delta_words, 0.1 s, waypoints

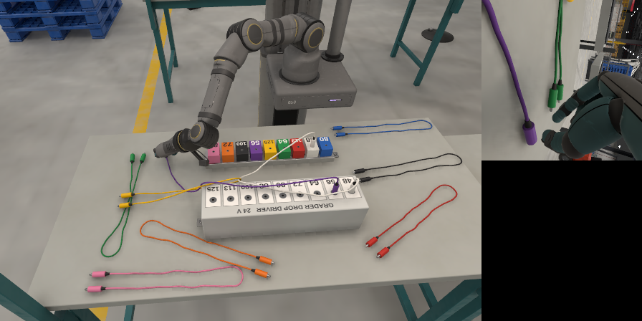R -253 706 723, -27 70 66, -93 -2 -36, 5, tips 13 26 103, 13 51 104, 5 36 62. Base. Camera 748, -1 72 69, 100 1 0

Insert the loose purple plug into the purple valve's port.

R left 7 down 29 away 20 cw 1 close 5t501506499i501494499m500500499
